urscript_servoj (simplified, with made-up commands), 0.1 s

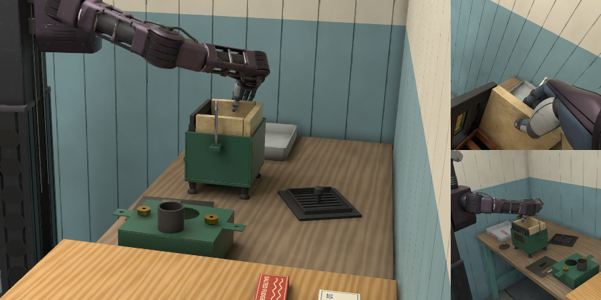R joints 71 30 -85 64 130 -66 -67, 512 -42 208, -26 22 -94, 5 97 22, 13, tips 13 26 104, 18 53 105, 3 50 105, -10 48 102, -23 49 92. Torso joints 709. Base. Camera 516 -1966 683, -1 95 -30, 100 2 3
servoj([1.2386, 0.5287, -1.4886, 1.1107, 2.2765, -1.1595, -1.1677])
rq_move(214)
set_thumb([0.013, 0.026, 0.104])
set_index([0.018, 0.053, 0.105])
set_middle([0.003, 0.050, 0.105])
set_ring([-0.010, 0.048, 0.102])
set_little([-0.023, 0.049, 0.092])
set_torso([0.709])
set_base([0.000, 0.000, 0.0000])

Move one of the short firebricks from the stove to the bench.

servoj([1.2964, 0.5605, -1.4660, 1.1821, 2.2705, -1.1817, -1.0847])
rq_move(255)
set_thumb([0.014, 0.050, 0.094])
set_index([0.017, 0.039, 0.100])
set_middle([0.004, 0.043, 0.101])
set_ring([-0.010, 0.043, 0.100])
set_base([0.000, 0.000, -0.0003])
